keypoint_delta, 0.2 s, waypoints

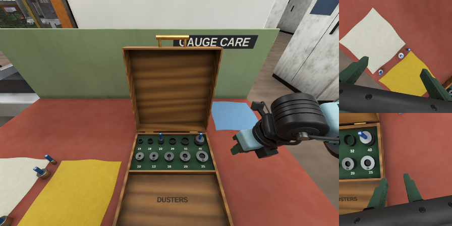R 235 366 231, -4 96 26, 99 -1 17, 34. L -525 228 181, -13 97 21, 84 0 54, 110. Base. Head 0 41. Camera 518, 0 66 75, 100 0 0

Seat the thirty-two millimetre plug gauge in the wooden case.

R500501500500499500500499500 L488536498502499500502501500 B500500500
